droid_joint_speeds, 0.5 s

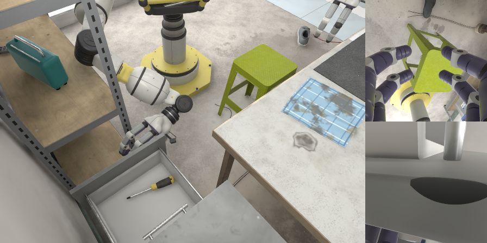R joints 93 10 -115 77 28 -110 128, 943 -302 66, 57 -78 -25, 15 -21 97, 0, tips 30 -9 234, 29 13 235, -29 18 234, -29 -7 233. L joints 63 106 -41 112 -63 84 -30, 519 707 302, 18 -28 -94, 72 -61 32, 60, tips 30 43 235, 29 -43 235, -29 -43 235, -29 42 235. Torso joints 190. Camera 1534 -134 1076, -59 7 -80, 13 99 -1

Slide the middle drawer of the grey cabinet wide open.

[0.00, 0.08, 0.00, 0.17, -0.01, -0.12, 0.07, 1.00, 0.000, 0.040, -0.020, 0.000, -0.059, -0.031, 0.000, -0.060, -0.028, 0.000, 0.056, -0.030, 0.00, 0.00, 0.00, 0.00, 0.00, 0.00, 0.00, 0.70, 0.000, 0.000, 0.000, 0.000, 0.000, 0.000, 0.000, 0.000, 0.000, 0.000, 0.000, 0.000, -0.001]
